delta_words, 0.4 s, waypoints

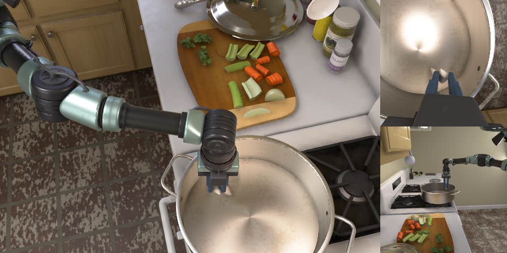R 27 824 365, 0 100 1, -100 0 2, 18. Camera 971, -3 84 54, 100 4 0

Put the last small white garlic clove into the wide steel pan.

R left 1 down 74 near 15 tipnear 1 close 2
